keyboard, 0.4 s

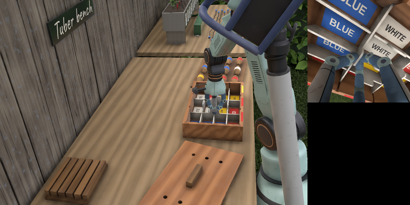R 195 785 1243, -1 100 -2, 22 2 97, 0, tips 0 -9 146, 5 5 144, -5 5 144. Base. Camera 846, -4 50 86, 100 9 0

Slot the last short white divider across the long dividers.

> f1 z7 thumb 0 -28 15 index 26 18 20 middle -27 18 20
